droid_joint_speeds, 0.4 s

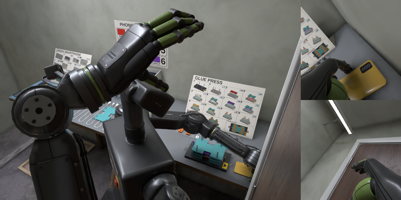R joints 51 140 51 91 -55 74 -140, 55 -201 770, 91 15 -39, 39 4 92, 96, tips 15 -12 123, 21 106 124, 4 106 125, -13 107 122, -28 104 102. L joints 75 -8 -93 55 41 -91 108, 573 -43 14, 2 1 -100, -77 -64 -2, 85, tips 15 3 124, 24 -97 126, 6 -97 125, -9 -40 66, -21 -39 60. Torso joints 443. Base. Camera -107 -522 920, 28 78 -55, 93 -36 -4

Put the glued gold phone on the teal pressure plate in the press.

[0.00, 0.00, 0.00, 0.00, 0.00, 0.00, 0.00, 0.00, 0.000, 0.000, 0.000, 0.000, 0.000, 0.000, 0.000, 0.000, 0.000, 0.000, 0.000, 0.000, 0.000, 0.000, 0.000, 0.00, 0.00, 0.00, 0.00, 0.00, 0.00, 0.00, 0.35, 0.000, -0.016, -0.002, 0.000, 0.011, 0.000, 0.000, 0.012, -0.001, 0.000, 0.000, 0.000, 0.000, 0.000, 0.000, 0.000, 0.000, 0.000, 0.000]
